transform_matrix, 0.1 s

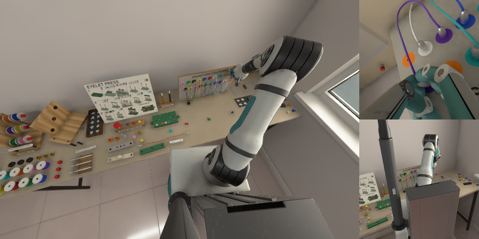R 692 -277 203, 53 10 -84, 83 16 54, 35, tips 0 28 100, 7 -3 143, 16 19 146, -14 19 147, -8 -3 144. Base. Camera 4 179 837, 48 -4 -87, -8 -100 0
matrix: -0.186 0.827 0.531 0.692 0.983 0.157 0.099 -0.277 -0.001 0.541 -0.841 0.203; gripper: 0.035; thumb: 0.000 0.028 0.100; index: 0.007 -0.003 0.143; middle: 0.016 0.019 0.146; ring: -0.014 0.019 0.147; little: -0.008 -0.003 0.144
base: 0.000 0.000 0.000

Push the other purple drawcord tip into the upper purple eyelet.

matrix: -0.185 0.824 0.535 0.703 0.983 0.157 0.097 -0.274 -0.004 0.544 -0.839 0.205; gripper: 0.039; thumb: 0.000 0.028 0.101; index: -0.009 0.003 0.132; middle: 0.013 0.024 0.147; ring: -0.015 0.022 0.147; little: 0.010 0.004 0.131
